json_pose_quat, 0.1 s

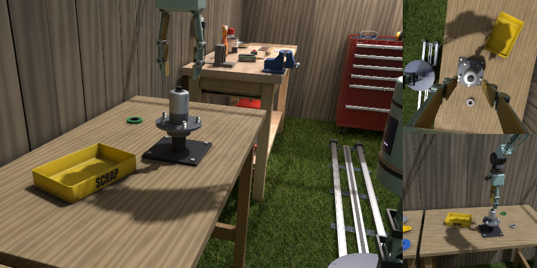R 766 255 257, 0 0 -100, 100 -1 0, 80. Base. Camera 423 1234 460, 25 -90 -36, -96 -28 3
{"arm": {"position": [0.766, 0.255, 0.257], "rotation": [0.000, -0.711, -0.703, -0.001], "gripper": 0.080}, "base": [0.000, 0.000, 0.000]}

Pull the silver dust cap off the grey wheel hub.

{"arm": {"position": [0.768, 0.257, 0.229], "rotation": [0.001, -0.711, -0.703, -0.002]}}
